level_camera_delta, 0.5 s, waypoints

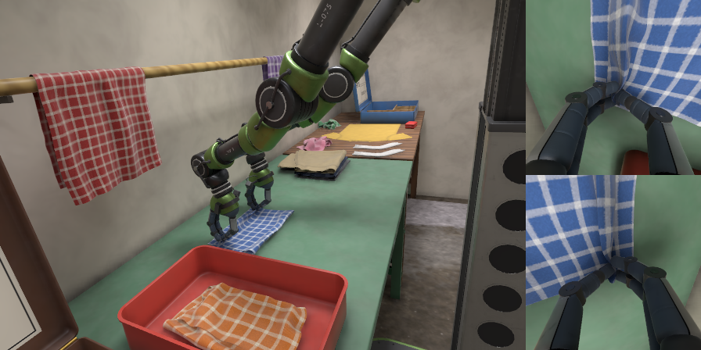R -70 492 1070, -24 96 13, -84 -28 46, 0, tips 0 -7 146, 12 5 146, -12 7 146. L -176 491 875, -25 96 13, 84 28 -46, 0, tips 0 10 145, 12 -1 146, -12 -1 145. Base. Camera 521, -3 33 94, 100 10 0

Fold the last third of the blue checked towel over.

R492499504500500501500t500532479i500477487m500476487 L496500504501500501500t500470482i500523486m500520488 B500500500
